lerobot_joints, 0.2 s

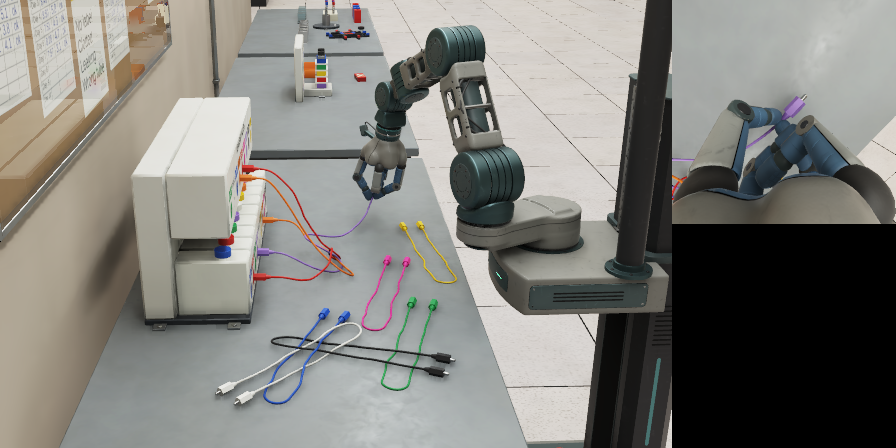R joints -26 95 24 103 -6 43 131, 389 -321 59, 13 -13 -98, -95 26 -16, 0, tips 0 -17 155, -23 0 94, 0 -3 147, 15 0 122. Torso joints 575. Base. Camera 565 1698 789, -3 -93 -37, -100 4 -1
{"j1.pos": -26.4, "j2.pos": 95.5, "j3.pos": 24.1, "j4.pos": 103.3, "j5.pos": -6.0, "j6.pos": 42.5, "j7.pos": 131.4, "grip.pos": 0, "thumb_x.pos": 0.0, "thumb_y.pos": -17.4, "thumb_z.pos": 155.4, "index_x.pos": -22.9, "index_y.pos": 0.0, "index_z.pos": 94.3, "middle_x.pos": 0.0, "middle_y.pos": -2.6, "middle_z.pos": 147.4, "ring_x.pos": 14.8, "ring_y.pos": 0.0, "ring_z.pos": 122.2, "t1.pos": 575.1, "forward.pos": 0.0, "left.pos": 0.0, "turn_left.pos": 0.0}

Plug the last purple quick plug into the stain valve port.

{"j1.pos": -26.8, "j2.pos": 95.0, "j3.pos": 23.4, "j4.pos": 103.1, "j5.pos": -6.4, "j6.pos": 43.2, "j7.pos": 129.1, "grip.pos": 0, "thumb_x.pos": 0.0, "thumb_y.pos": -8.6, "thumb_z.pos": 150.4, "index_x.pos": -23.9, "index_y.pos": 0.0, "index_z.pos": 98.3, "middle_x.pos": 0.0, "middle_y.pos": -6.6, "middle_z.pos": 145.4, "ring_x.pos": 21.8, "ring_y.pos": 0.0, "ring_z.pos": 111.2, "t1.pos": 575.1, "forward.pos": 0.0, "left.pos": 0.0, "turn_left.pos": 0.0}
